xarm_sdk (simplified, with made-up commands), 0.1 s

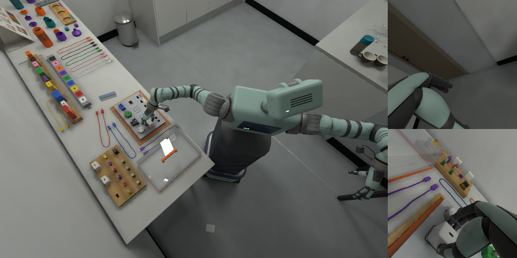R 132 -597 59, 0 0 -100, 79 -62 0, 29, tips 12 18 105, 20 59 105, 5 59 106. L 351 370 306, 0 0 -100, -100 0 0, 81, tips 13 10 103, 18 -89 104, 3 -90 105. Base. Camera 591 -296 1019, -44 -3 -90, -18 98 6
right.set_servo_cartesian([132.3, -597.4, 58.8, 180.0, 0.2, 51.9])
right.set_gripper_position(301)
right.move_thumb(11.7, 17.5, 104.6)
right.move_index(20.0, 58.7, 105.2)
right.move_middle(5.0, 58.7, 105.7)
left.set_servo_cartesian([351.1, 370.4, 305.9, 180.0, -0.2, -89.9])
left.set_gripper_position(850)
left.move_thumb(12.7, 10.4, 103.3)
left.move_index(17.8, -89.1, 104.2)
left.move_middle(3.4, -89.6, 105.2)
base.move(0.0, 0.0, 0.0)

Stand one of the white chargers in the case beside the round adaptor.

right.set_servo_cartesian([133.0, -597.4, 66.8, 180.0, 0.2, 52.0])
right.set_gripper_position(515)
right.move_thumb(12.7, 6.8, 104.6)
right.move_index(20.0, 71.4, 105.2)
right.move_middle(5.0, 71.0, 105.7)
left.set_servo_cartesian([351.3, 370.2, 305.9, 180.0, -0.2, -89.9])
base.move(0.0, 0.1, 0.0)
